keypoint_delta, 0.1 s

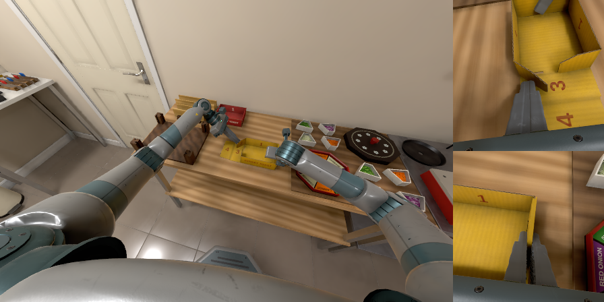R 248 602 453, 16 82 56, 96 0 -27, 6. L 61 601 553, 68 71 -18, -25 0 -97, 0. Base. Camera 625, 0 78 63, 100 0 0

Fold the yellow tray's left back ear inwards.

R500500500504499499495499502 L525501453507498513504498523 B500500500
